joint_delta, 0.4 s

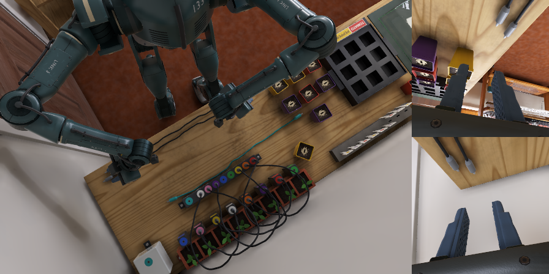R joints 111 46 -124 108 73 -101 -38, 454 -358 127, 7 -65 -75, 99 10 0, 30. L joints 110 17 -119 107 111 -101 10, 350 158 123, -20 59 -79, -95 -32 0, 30. Torso joints 367. Base. Camera 563 -92 1040, -13 7 -99, 34 94 2

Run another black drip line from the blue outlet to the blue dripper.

R433524420519331534516500 L413397442469456485526500
